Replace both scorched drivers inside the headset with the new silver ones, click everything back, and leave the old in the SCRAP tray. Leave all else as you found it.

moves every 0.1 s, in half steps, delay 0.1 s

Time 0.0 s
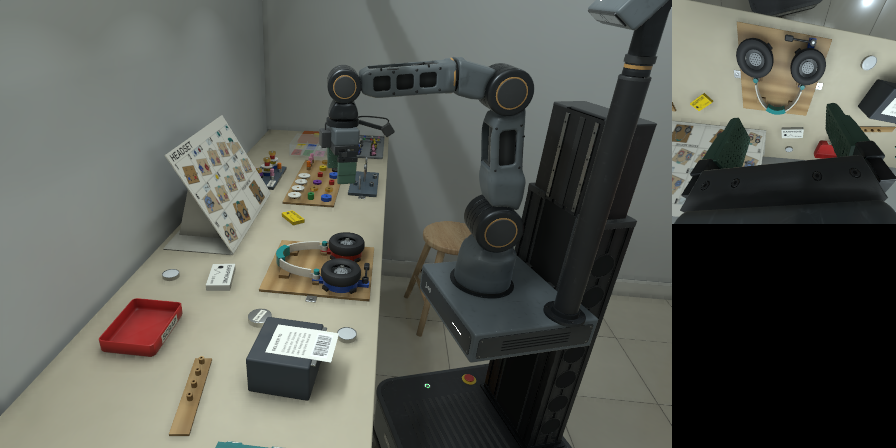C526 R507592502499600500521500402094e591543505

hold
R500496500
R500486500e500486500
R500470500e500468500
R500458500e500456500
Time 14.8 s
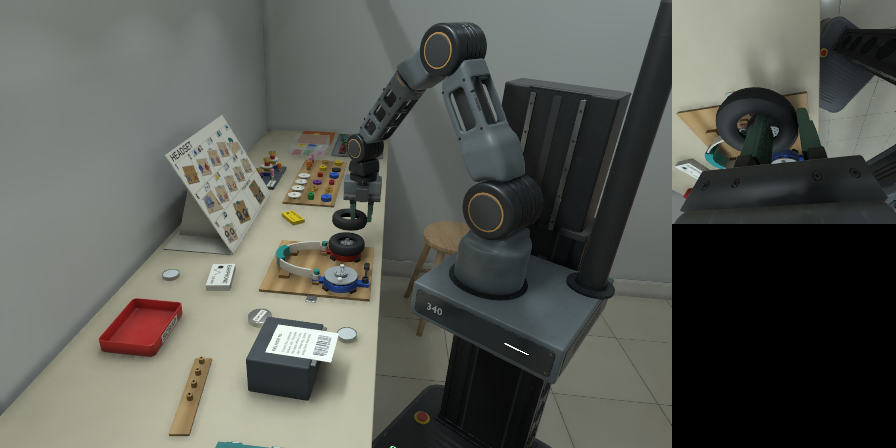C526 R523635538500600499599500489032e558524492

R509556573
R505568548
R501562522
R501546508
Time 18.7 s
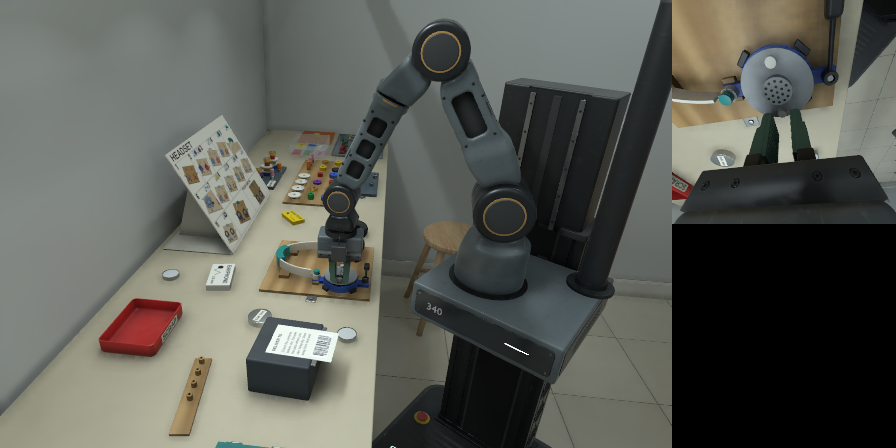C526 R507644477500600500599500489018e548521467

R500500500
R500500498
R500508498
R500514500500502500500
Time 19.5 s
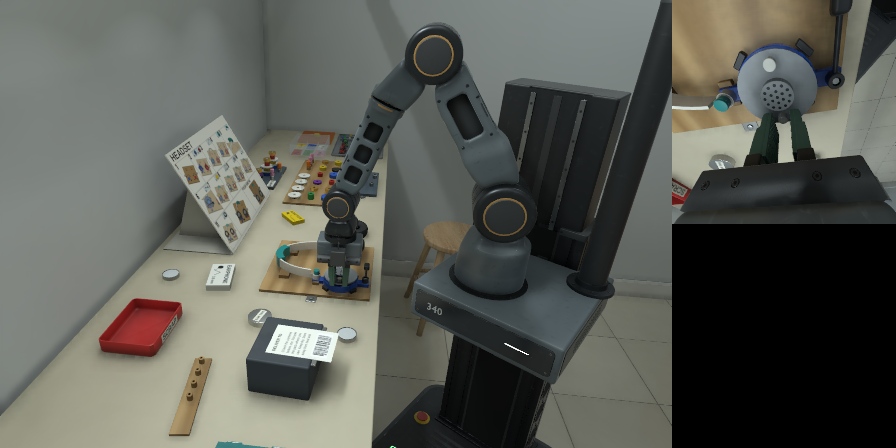C526 R507647477500600500599500488018e545522468

hold
R500500500500500500482
hold
hold
hold
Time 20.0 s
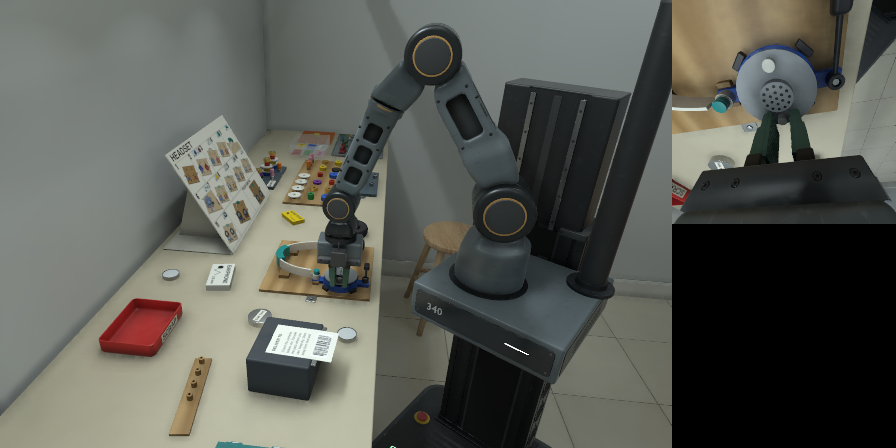C526 R507647477500600500599500488013e545522468

hold
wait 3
R500494500
R500490500
R500488500
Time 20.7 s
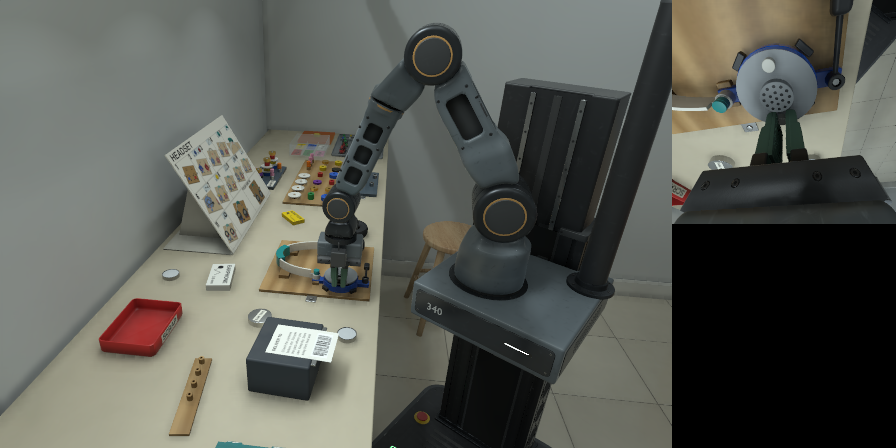C526 R507647477500600500599500488009e546522468

R500490500
hold
hold
hold
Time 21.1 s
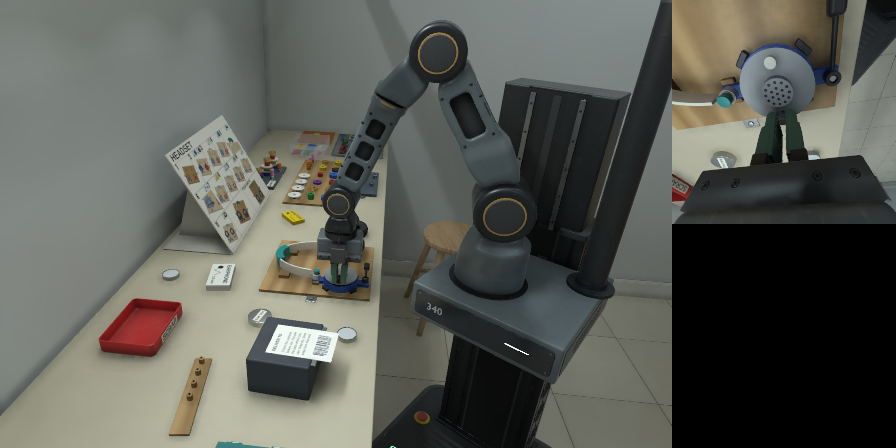C526 R507645477500600500599500488009e547521468

R500482498
R493466495500498500500
R472466474500488500500
R448480451500478500500
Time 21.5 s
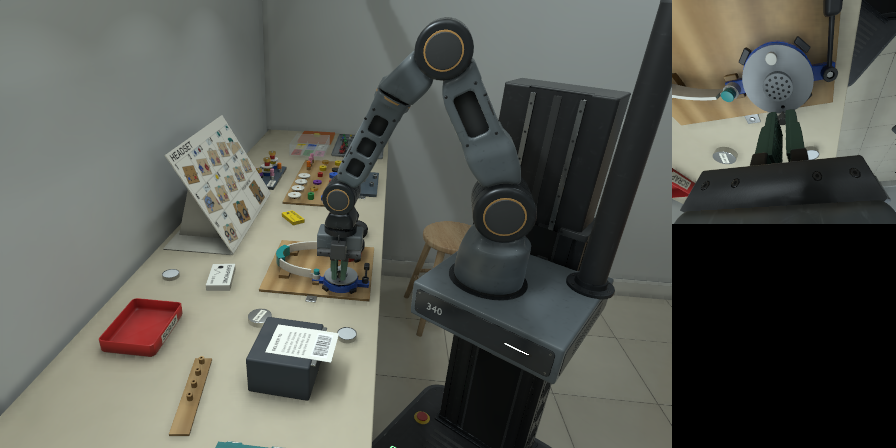C526 R507642477500600500599500489009e550520467

R431492433500472500500
R426496428500472500500
R424500426500472500500
R422500427498470500500
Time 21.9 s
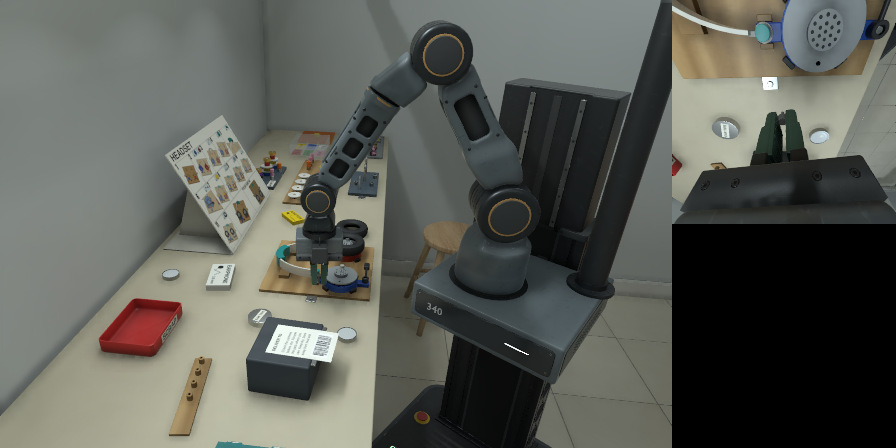C526 R494639464500600500600500507009e545522461

R422502427498470500500
R422500427498470500500
R422500425500470502500
R424500426500470502500
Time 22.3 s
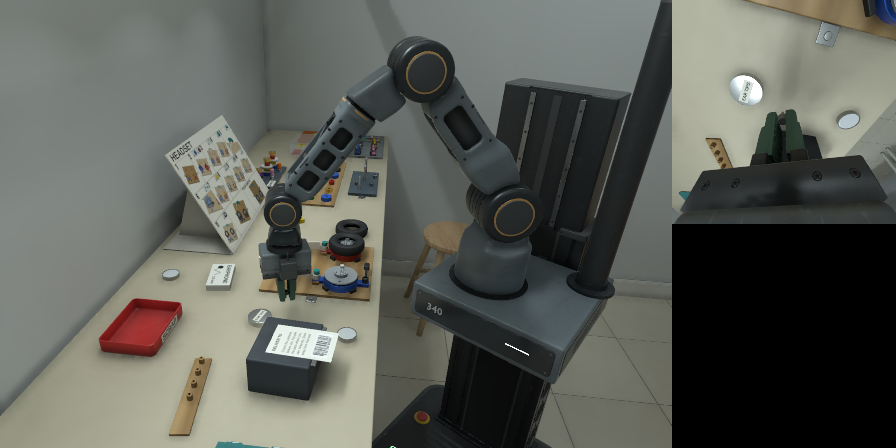C526 R477639449500600500596500528009e536528454

R424502426500470500500
R423502429498470500500
R422504427498470500500
R424506428498470502500
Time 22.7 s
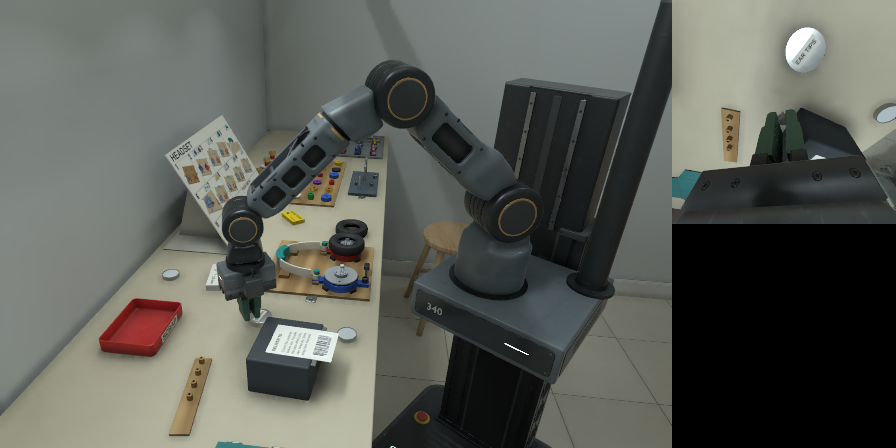C526 R461639433500600500587499549009e527537447

R434518437500474502500
R444528448500476500500
R462534465500482500500
R481530485498488502500
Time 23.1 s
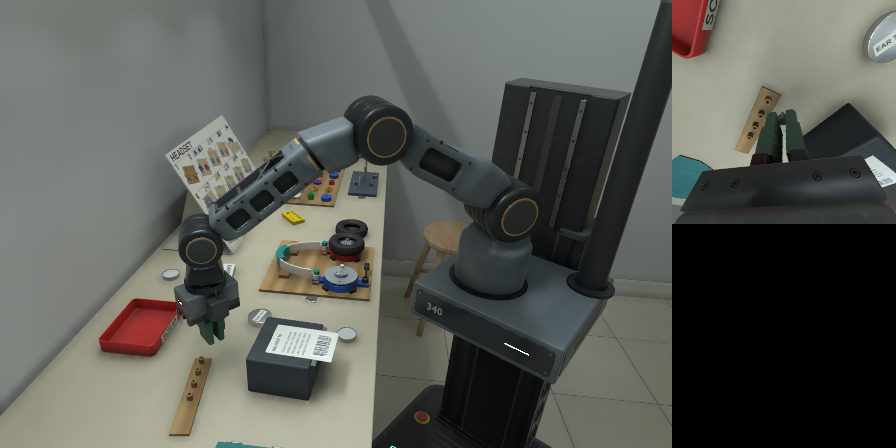C526 R447642420500600501576499565009e518551440

R495518497
R498506500
hold
hold
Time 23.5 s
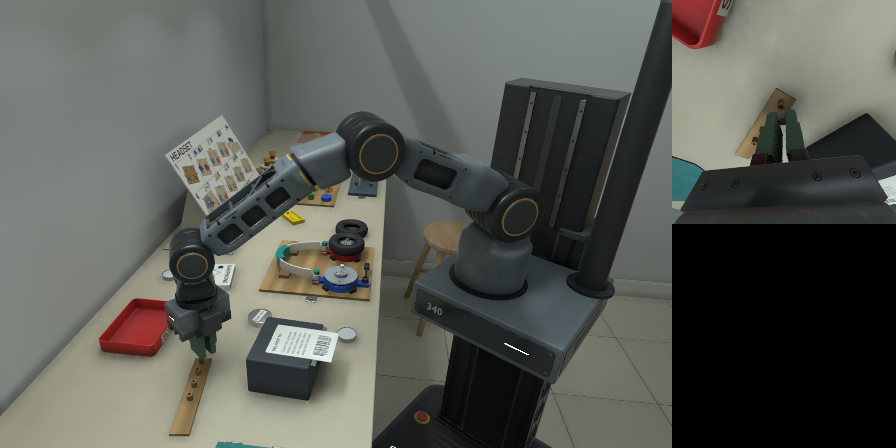C526 R445646418499600500572501569009e516556438

hold
R500504500
R500510498
R500512498
R500512498
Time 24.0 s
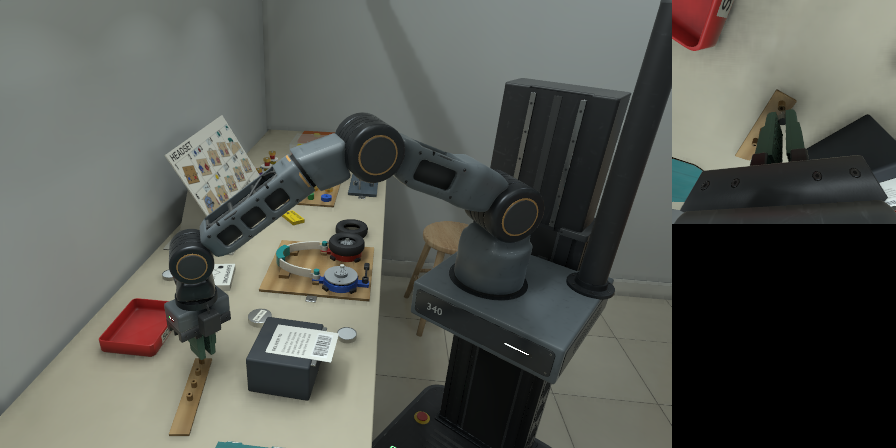C526 R445647418499600500572501569009e516556438

R498512498
R498510498
R500510500
R500510500
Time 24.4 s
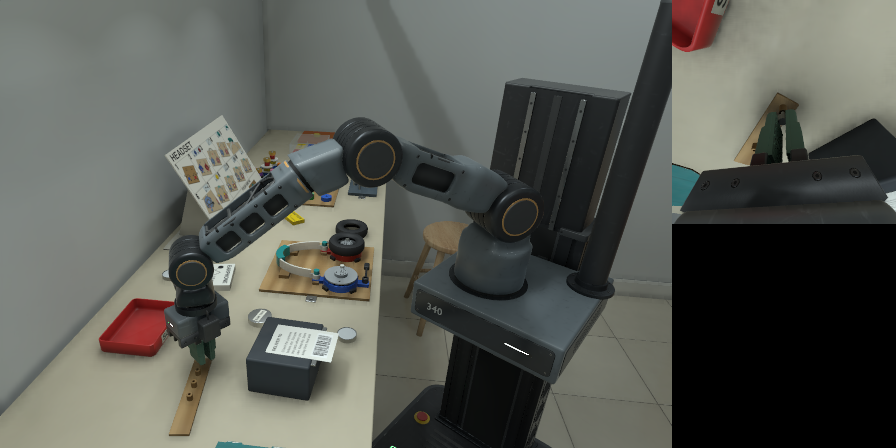C526 R444650417499600500572500569009e515558438

R500510500
R500508500
R502506500
hold
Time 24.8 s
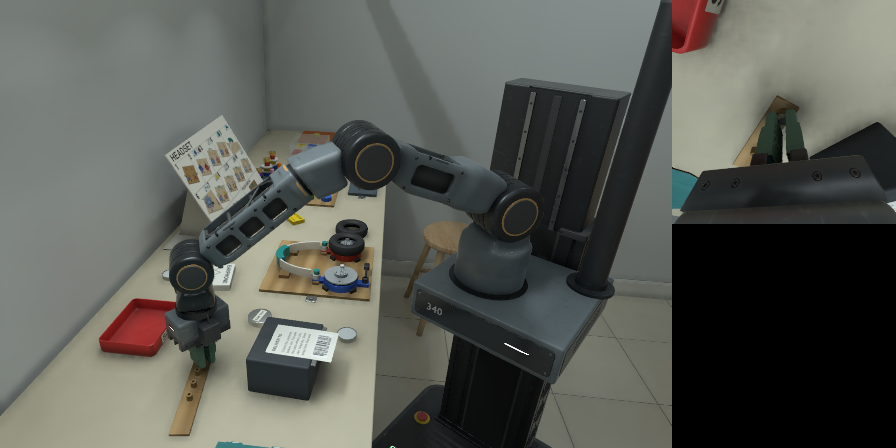C526 R444651417499600500572501569009e515559438

hold
hold
R500502500500500498510
R500502500500500498509
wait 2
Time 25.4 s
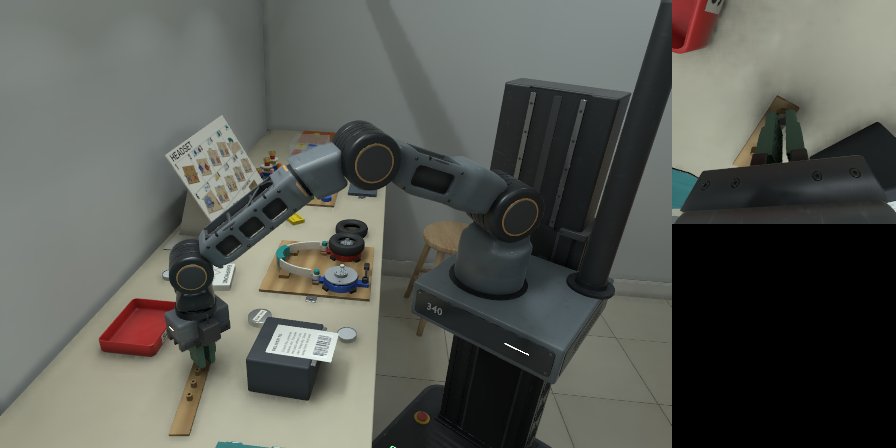C526 R444651417500600500572500569009e515560438

hold
hold
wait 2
R502480502500502500500
R507460509500506500500
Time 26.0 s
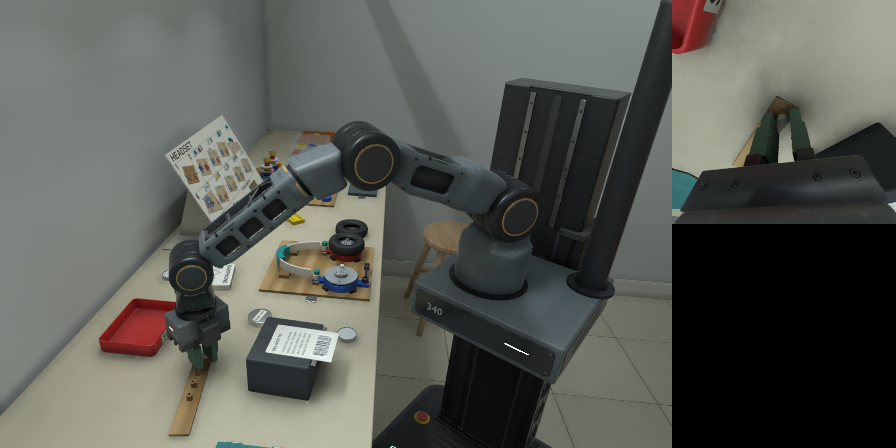C526 R444651417500600500572500569018e515559438

R525450529500514500500
R542456552500520500500
R557470572500524500500
R567484583500526500500
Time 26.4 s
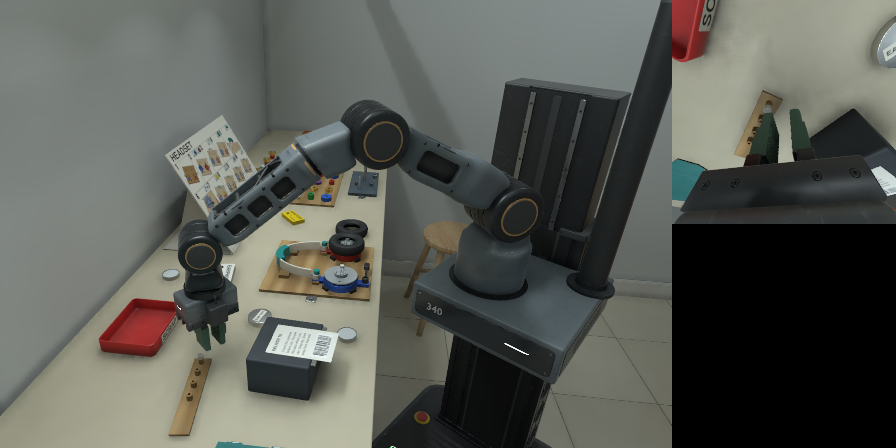C526 R450642425499600500580501561018e521545443

R571496584502526500500
R572498586502526498500
R571500584500526498500
R569500585500526500500
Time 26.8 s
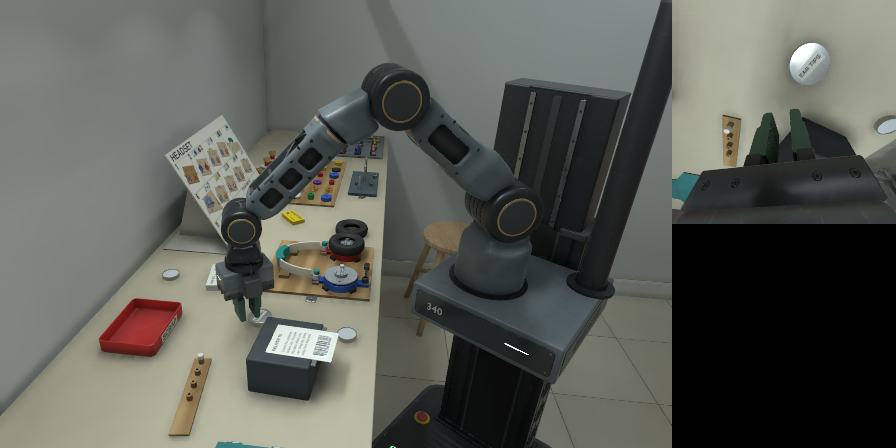C526 R464641440500600500589500546018e527536450

R571500584502526500500
R571498584502526500500
R572500586500528498500
R569500585500526498500
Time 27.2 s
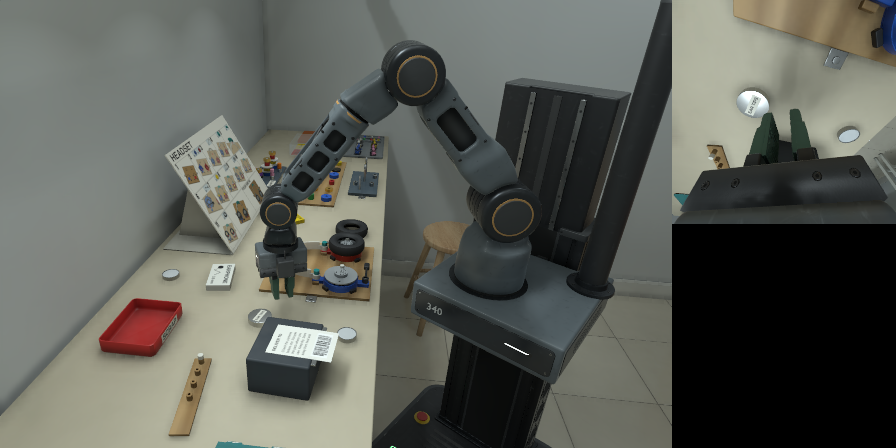C526 R479641458499600500596501529018e535528458

R569500585500526500500
R569498583502526500500
R569500585502526500500
R567502585502526498500
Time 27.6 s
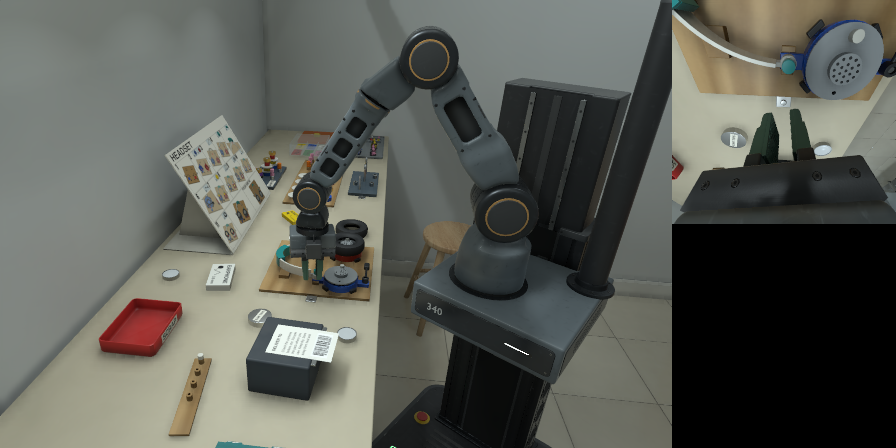C526 R493641476499600500600501509018e543523467

R562506578500524498500
R555512567500520500500
R537520545502514500500
R518526524502508500500
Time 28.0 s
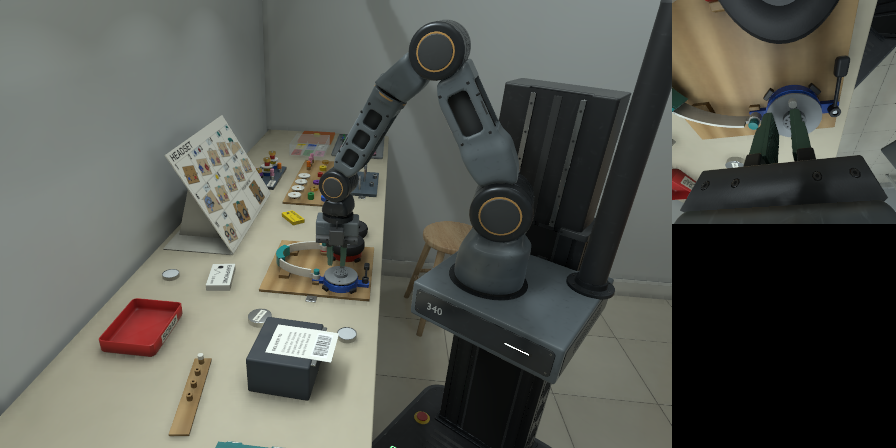C526 R508643494499600499600501491018e549522475

R503524508
R500518502
hold
hold
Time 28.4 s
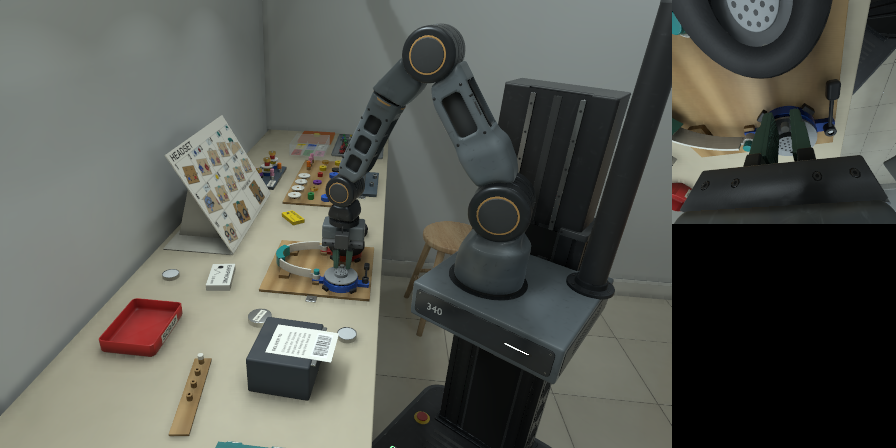C526 R509647495500600500599500488018e546523477

hold
R500500500500500500482
hold
hold
hold
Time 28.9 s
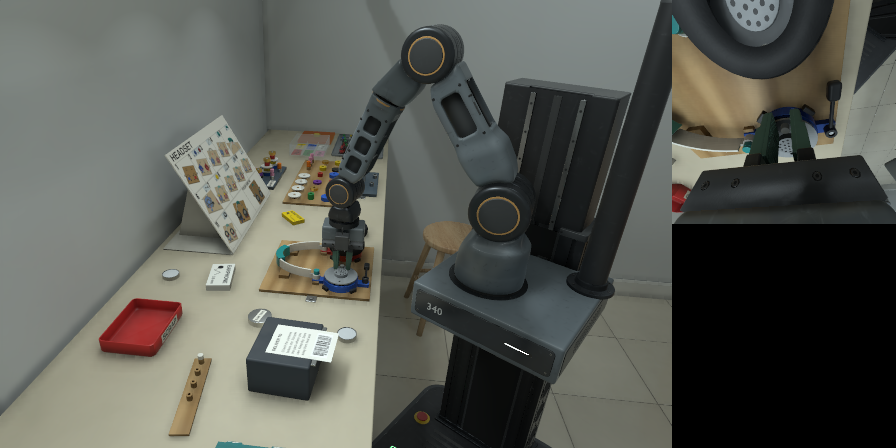C526 R509647495500600500599500488014e546523477

hold
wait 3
R500496500
R500492500
R500488500
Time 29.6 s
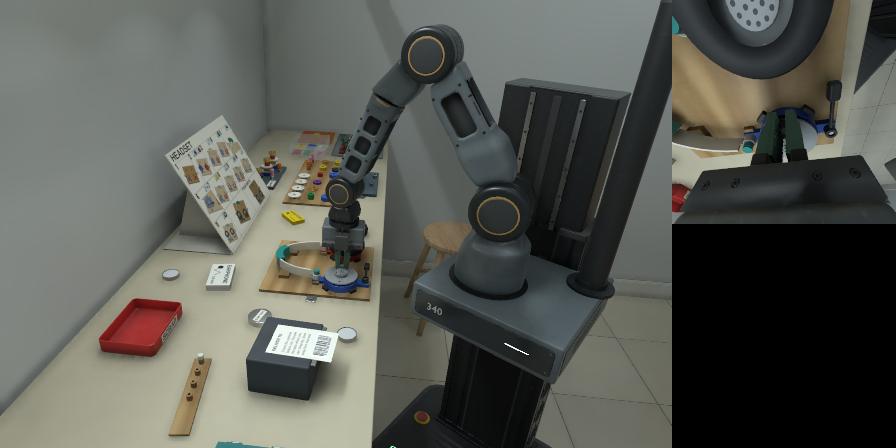C526 R509647495500600500599500488008e546523477

R500488500
hold
hold
hold
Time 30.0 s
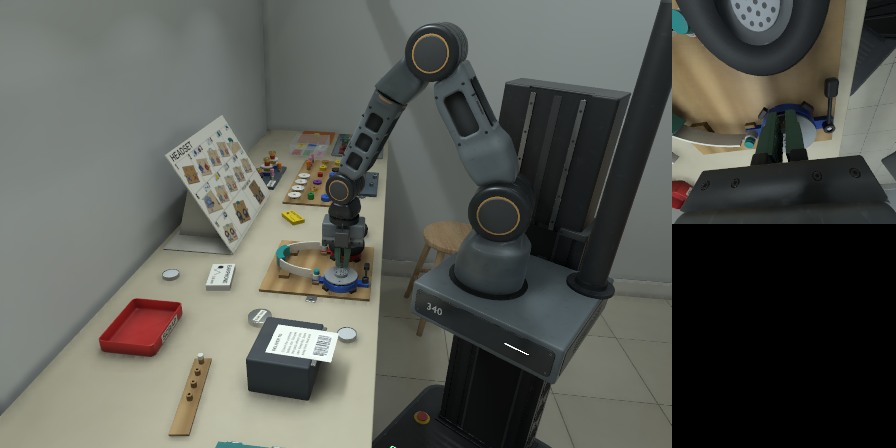C526 R509645495500600500599500488008e548522476

R500480498
R495464493500498500500
R477464467500490500500
R455476440500482498500
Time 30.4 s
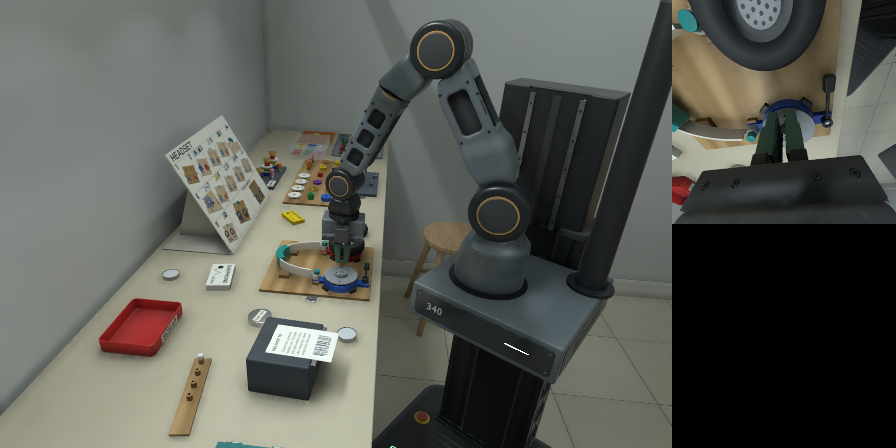C526 R509641495499600500599501489008e550521475

R439488420500478498500
R434496413498476500500
R434500411498476500500
R434500413500476500500
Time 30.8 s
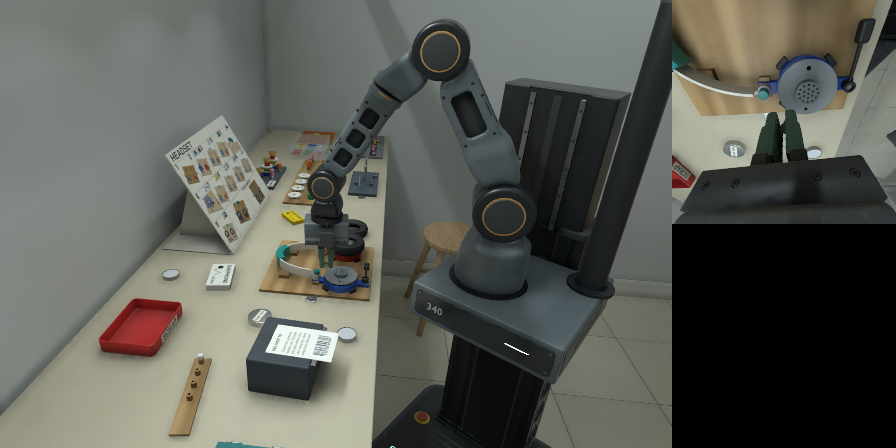C526 R498638480500600500600500504008e547521468

R434500411500476502500
R434502411498476502500
R434502413498476500500
R432502413498476500500
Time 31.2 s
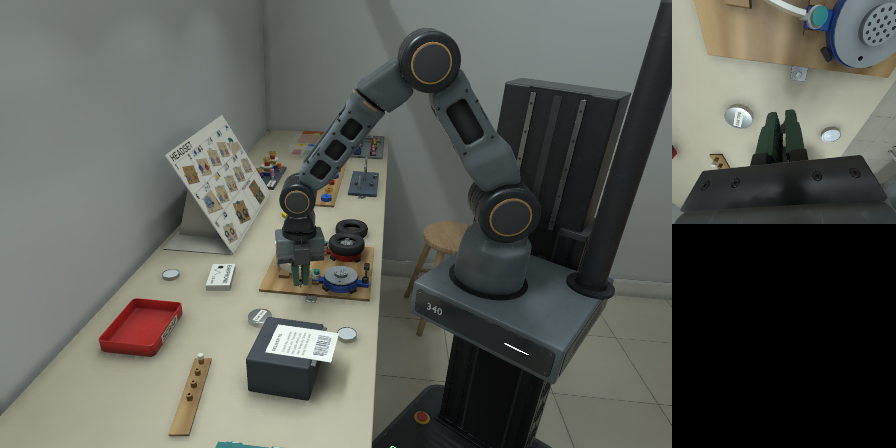C526 R484638461500600501598500521008e540525460

R432500413498476500500
R434500413500476500500
R434500411500476500500
R434502411498476502500
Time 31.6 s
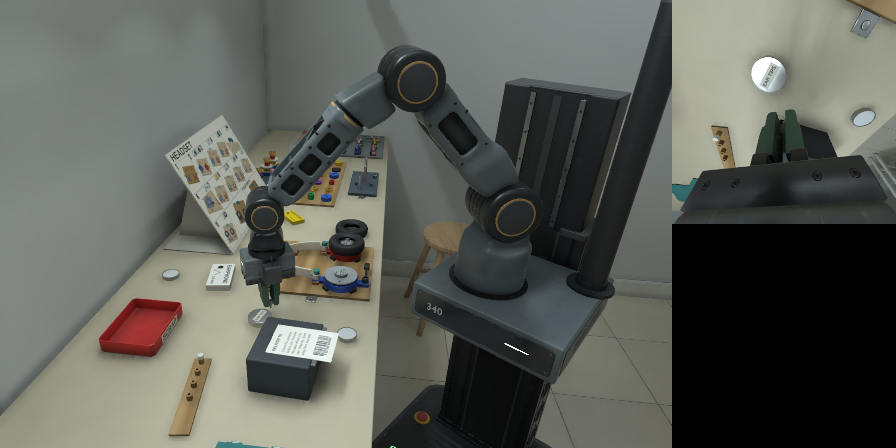C526 R470638443501600500593499538008e532532451

R432502411498476502500
R434502413498478500500
R434502411500476500500
R437508415500476500500
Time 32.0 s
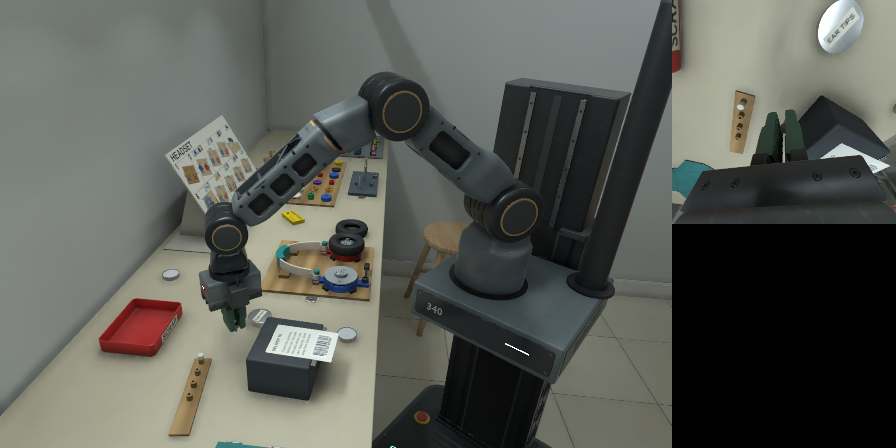C526 R456638424500600500585500553008e524542442

R442520426498478502500
R452532438498482502500
R470538460500486500500
R485534482500490500500
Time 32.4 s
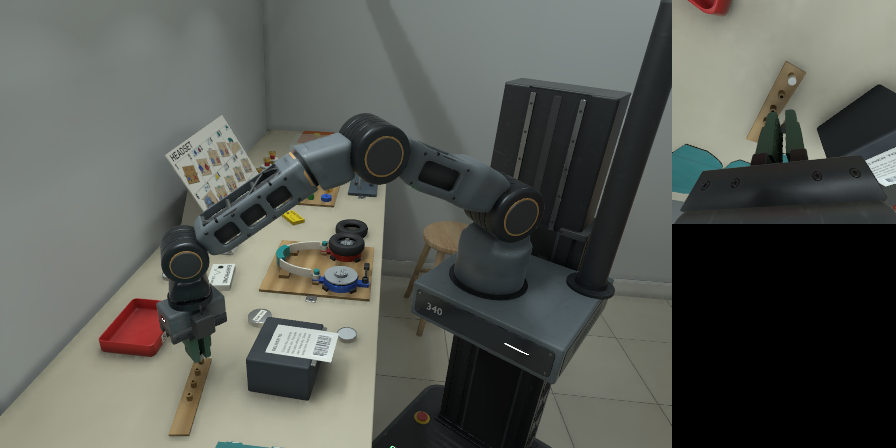C526 R444642408500600500575500566008e517558434

R493520497
hold
R500502502
hold
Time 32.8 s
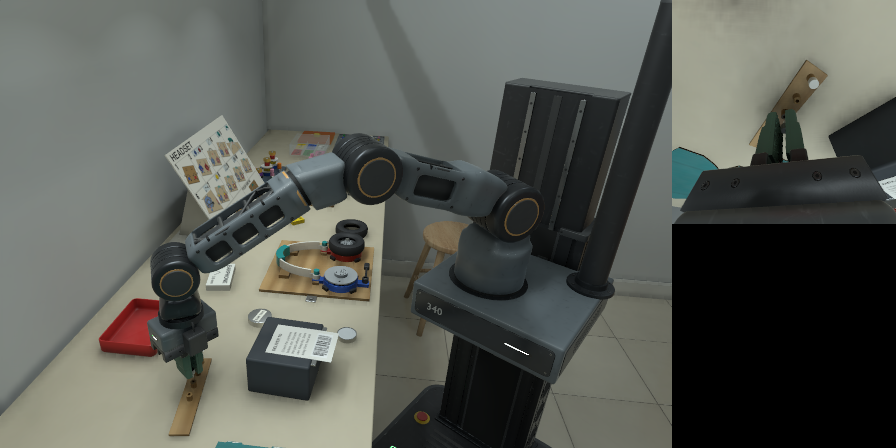C526 R442646406500600500572500569008e515563433

hold
hold
R500502500
R500506498
R500510498
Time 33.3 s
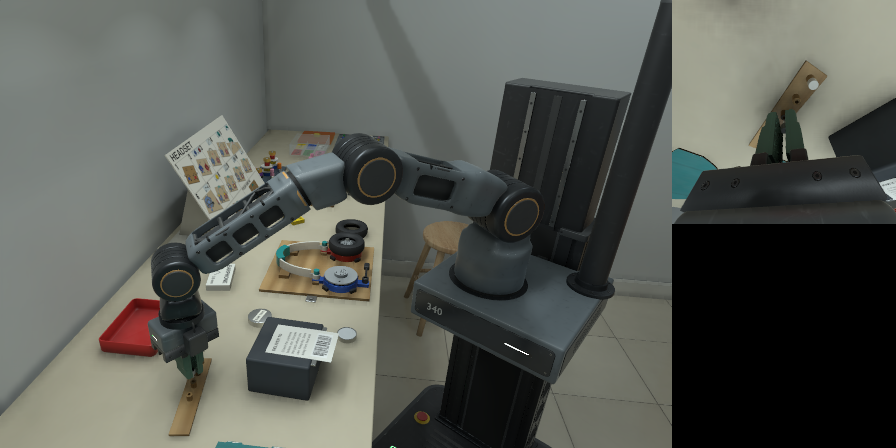C526 R442647406500600500572500569008e515563433

R500512500
R500510500
R500508500
R500508500
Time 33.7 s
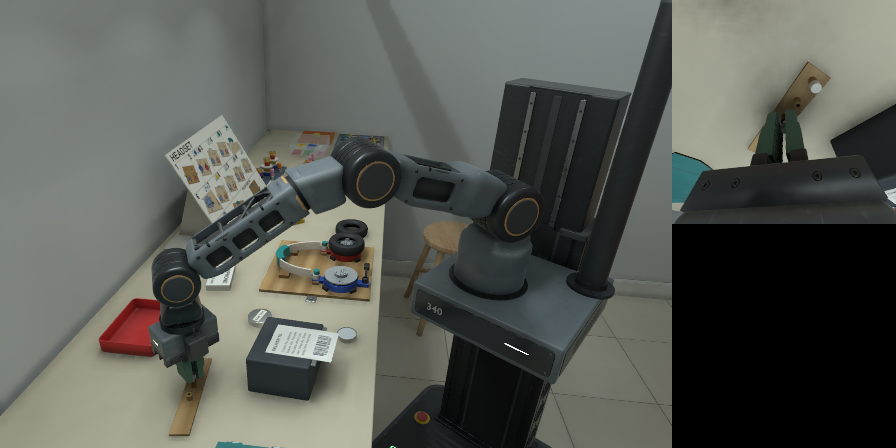C526 R442649406500600500572500569008e514565432

R500510500
R500510500
R500508500
hold
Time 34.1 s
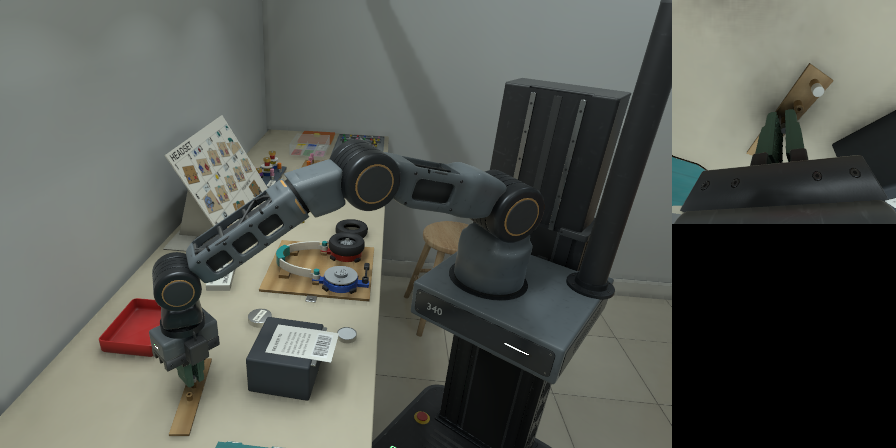C526 R442651406500600500572500569008e514566432

hold
hold
R500500500500500500510
hold
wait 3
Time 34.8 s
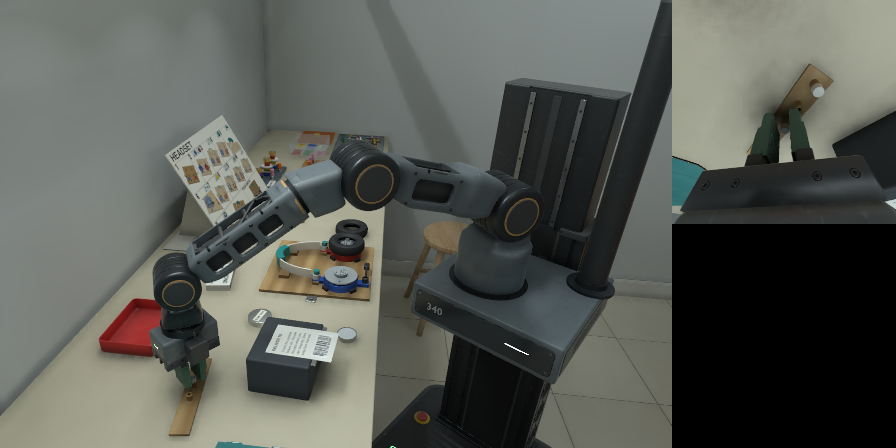C526 R442651406500600500572500569018e514566432

hold
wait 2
R500480500500502500500
R503458504500506500524
R512434514500512500500
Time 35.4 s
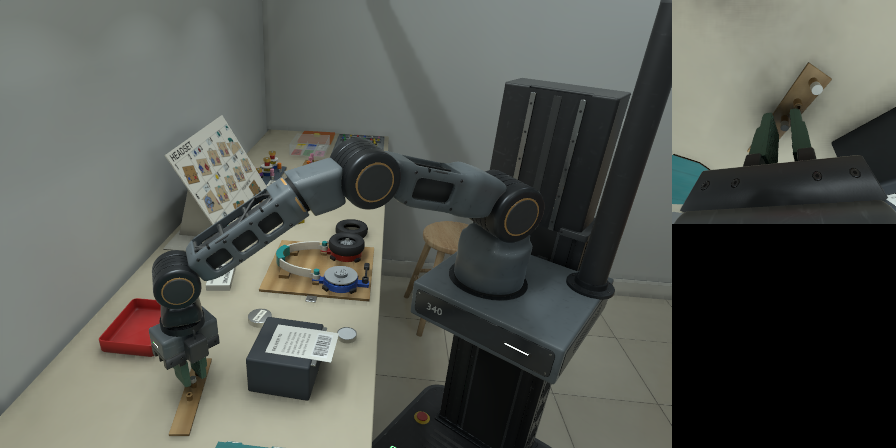C526 R442648406500600500573500568018e514565432

R525428531500518500500
R543436554500522500500
R558458574500524500500
R567480583500524500500
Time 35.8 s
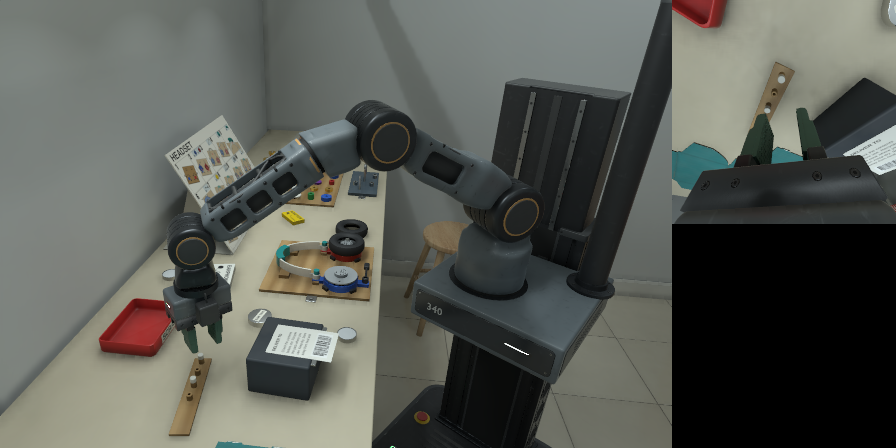C526 R449635414500600500581500558036e520551437

R572494586500524500500
R571500584500522498500
R570500587502524498500
R569500585502524498500
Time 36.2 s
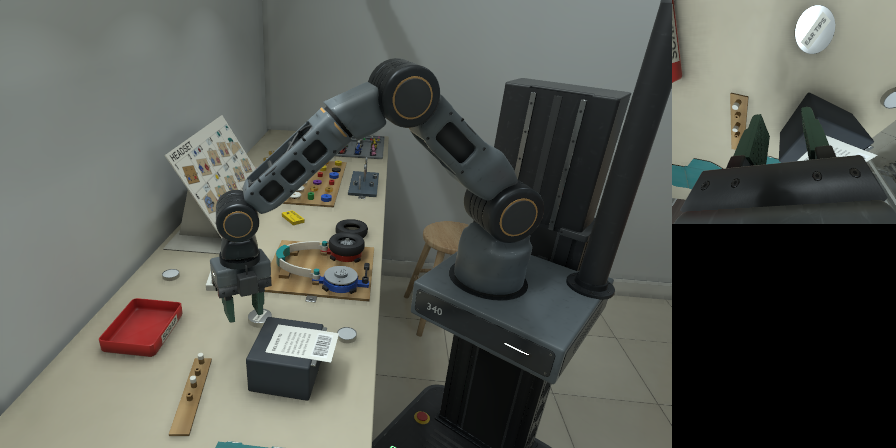C526 R463634432500600499590501543042e529535446

R572500586502524500500
R572500588500524500500
R570498589500524500500
R569500585500522498500
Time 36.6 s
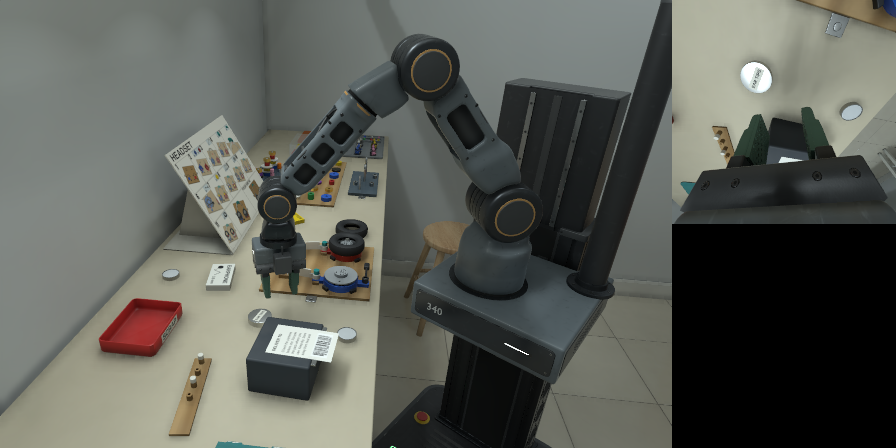C526 R478634450499600499596501526042e538526454

R569500585502522498500
R569500585502524500500
R569500585502524500500
R570506587500524500500
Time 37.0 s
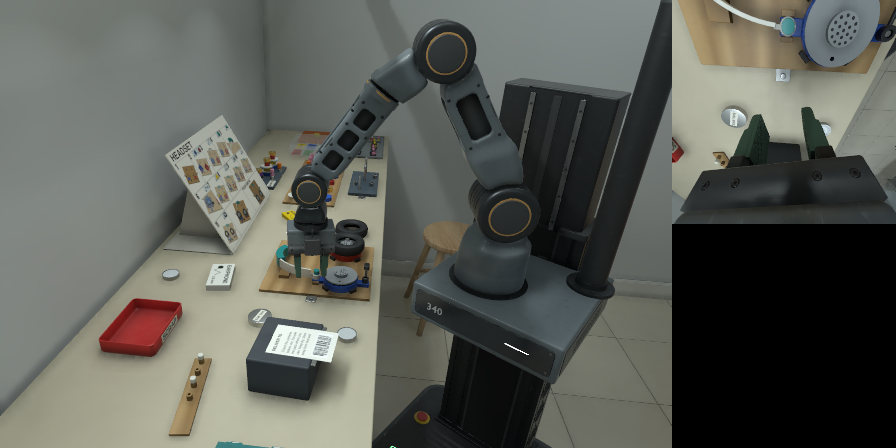C526 R493634468499600500600501510042e547521461

R565514583500524498500
R555532569502522498500
R542548552502518500500
R523552531500512500500
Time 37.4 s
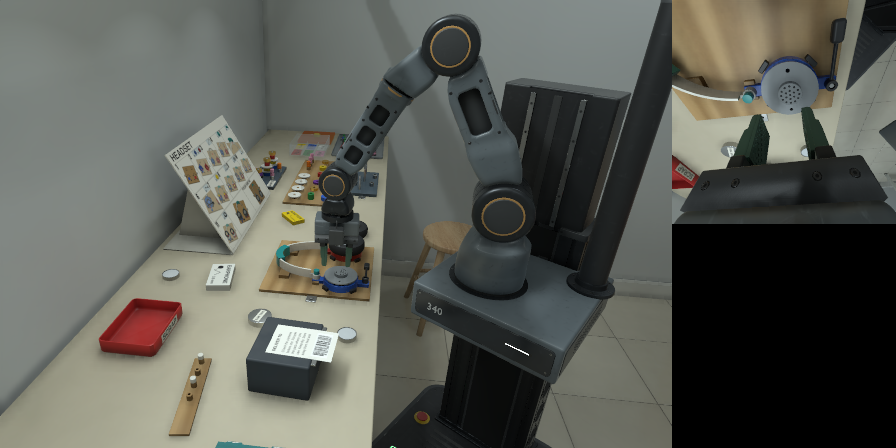C526 R506639484500600500600500493042e552519468

R508542513500508500500
R500528502
R500518500
R500510500
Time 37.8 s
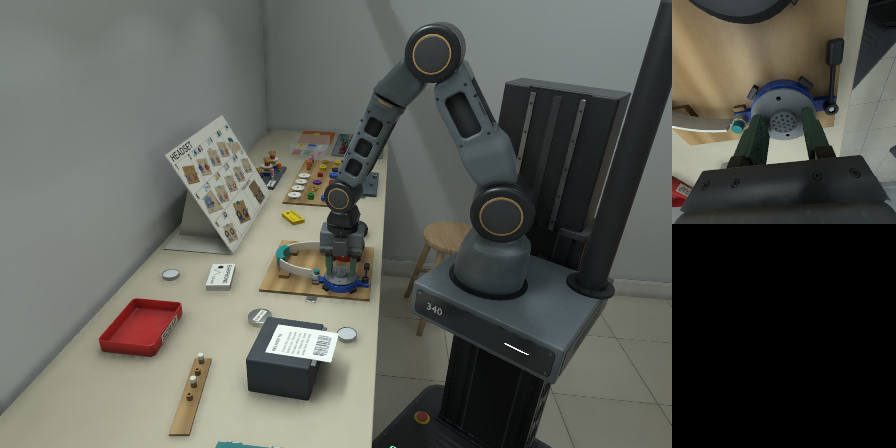C526 R508646486500600500599500488042e546522472

hold
hold
R500498500500500500484
hold
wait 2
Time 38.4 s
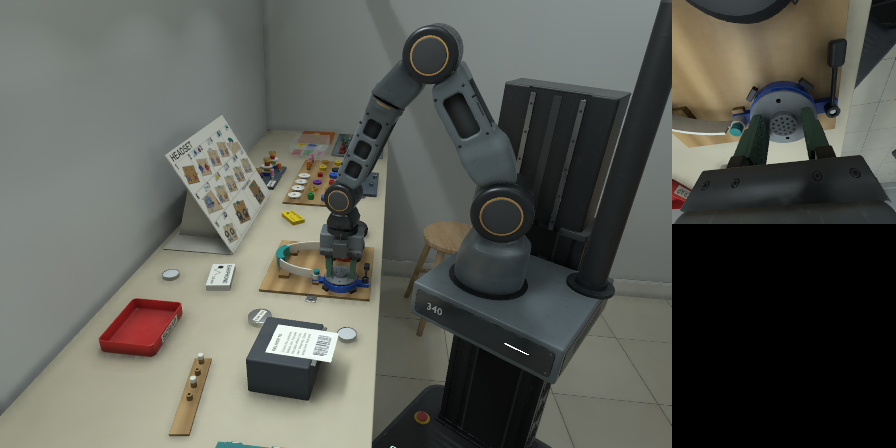C526 R508647486500600500599500488042e546523473

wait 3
R500500500500500500494
hold
hold
R500492500
R500482498
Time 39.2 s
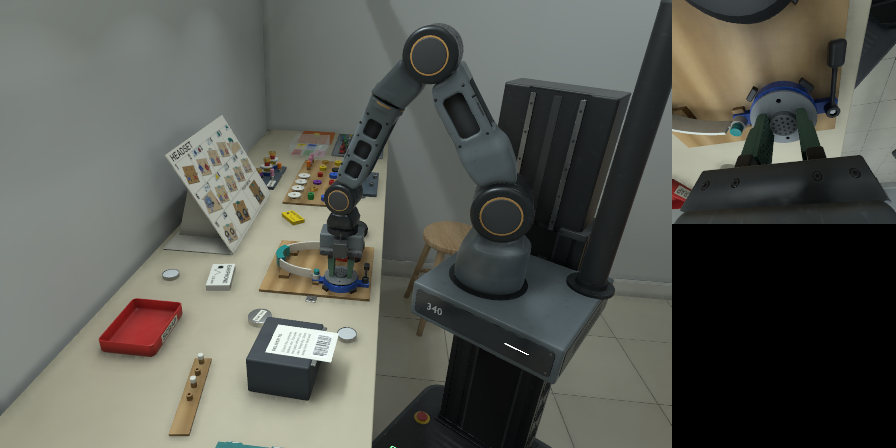C526 R508647486500600500599500488031e546523473

R495468493
R487460482
R471466456
R455480428
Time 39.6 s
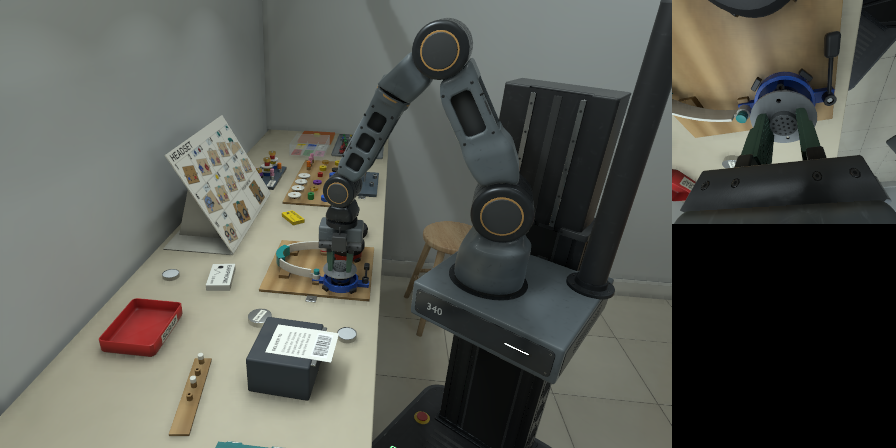C526 R507641485500600500599500488031e550520470

R444494413
R442502410
R442516412500500500500
R447532419
